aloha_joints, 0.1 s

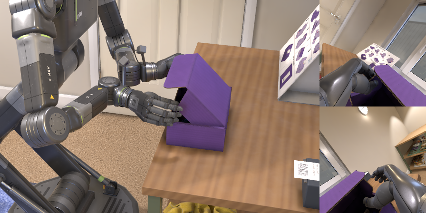R joints 24 39 -78 121 -61 -98 164, 421 -159 888, 95 25 -20, 30 -92 26, 59, tips 15 9 125, 21 84 126, 4 84 125, -12 84 121, -27 87 109. L joints 15 15 -65 107 -74 -96 153, 439 86 890, 98 -12 -18, -17 -95 -25, 0, tips 17 -39 124, 22 -53 125, 5 -49 125, -12 -51 120, -28 -49 109. Torso joints 289. Base. Camera 678 -1459 1662, -20 84 -50, 97 24 2
[0.267, 0.258, -1.139, 1.876, -1.290, -1.674, 2.672, 0.00, 0.017, -0.039, 0.124, 0.022, -0.053, 0.125, 0.005, -0.049, 0.125, -0.012, -0.051, 0.120, -0.028, -0.049, 0.109, 0.416, 0.673, -1.363, 2.106, -1.069, -1.718, 2.866, 0.62, 0.015, 0.009, 0.125, 0.021, 0.084, 0.126, 0.004, 0.084, 0.125, -0.012, 0.084, 0.121, -0.027, 0.087, 0.109, 0.289, 0.000, 0.000, 0.000]

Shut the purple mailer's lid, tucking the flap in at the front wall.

[0.267, 0.258, -1.141, 1.872, -1.282, -1.669, 2.667, 0.00, 0.014, -0.062, 0.113, 0.020, -0.037, 0.117, 0.004, -0.041, 0.121, -0.012, -0.051, 0.119, -0.027, -0.049, 0.109, 0.376, 0.782, -1.316, 2.190, -1.020, -1.589, 2.822, 0.62, 0.015, 0.009, 0.124, 0.021, 0.084, 0.126, 0.004, 0.083, 0.125, -0.013, 0.084, 0.121, -0.028, 0.086, 0.109, 0.290, 0.000, 0.000, 0.000]
